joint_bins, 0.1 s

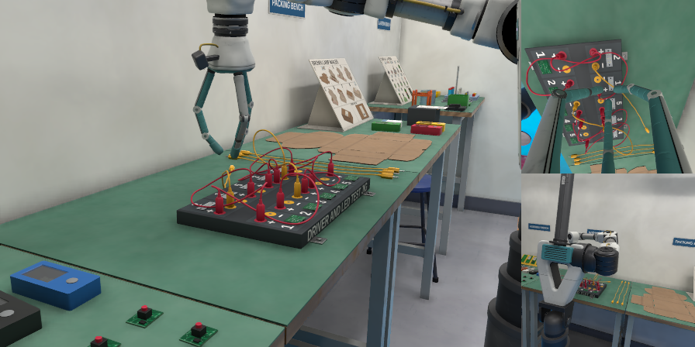R joints 112 -5 -99 66 -79 91 -74, 545 179 924, 7 -10 -99, 79 -60 12, 24, tips 0 -18 200, 16 9 199, -15 9 200. Torso joints 254. Base. Camera 107 947 1102, 42 -87 -25, -90 -44 1

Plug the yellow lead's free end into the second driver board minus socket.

129 129 126 129 127 128 143 34 128 128 128 128 128 128 128 128 128 128 128 128 128
